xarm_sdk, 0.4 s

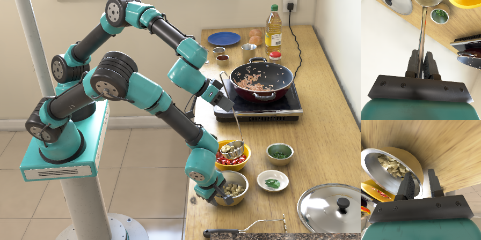R 599 -457 48, 25 24 -94, -67 -66 -34, 32. L 661 -287 303, 75 -7 -66, -17 94 -28, 16. Camera 535 -1554 1098, -2 83 -55, 100 -2 -8
right.set_servo_cartesian([598.6, -457.3, 47.6, -160.0, -0.1, -45.8])
right.set_gripper_position(293)
left.set_servo_cartesian([661.2, -287.4, 303.3, -156.6, 44.3, -153.3])
left.set_gripper_position(140)

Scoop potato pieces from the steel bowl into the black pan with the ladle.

right.set_servo_cartesian([593.0, -461.8, 69.5, -160.0, -0.1, -45.8])
left.set_servo_cartesian([679.3, -205.6, 334.2, -155.0, 40.1, -134.7])
left.set_gripper_position(0)
